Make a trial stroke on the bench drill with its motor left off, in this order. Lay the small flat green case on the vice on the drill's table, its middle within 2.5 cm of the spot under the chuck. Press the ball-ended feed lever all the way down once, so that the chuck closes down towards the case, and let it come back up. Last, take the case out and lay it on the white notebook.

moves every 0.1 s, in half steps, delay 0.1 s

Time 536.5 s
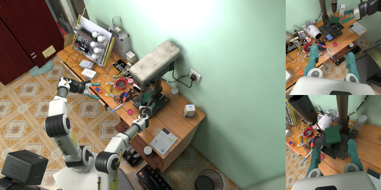C559 R493797412509554583599500489072e451737306 L424767417578561513498523403072e400707338

R499498498
hold
hold
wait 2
R499508509
R502518523500498500500
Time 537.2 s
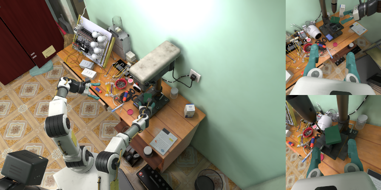C559 R493797412509554584599500489072e451738307 L424767417579561513498523403072e400707338

R504520533
R505514535
R501508532
R503502525
R502498512
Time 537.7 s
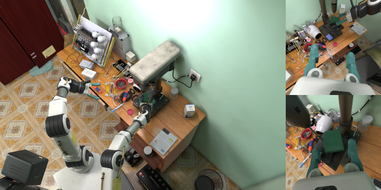C559 R494802421508554583599500490072e454747312 L424767417579561513498523403072e400707338

hold
R499496498
hold
hold
R499498498500500500471
hold
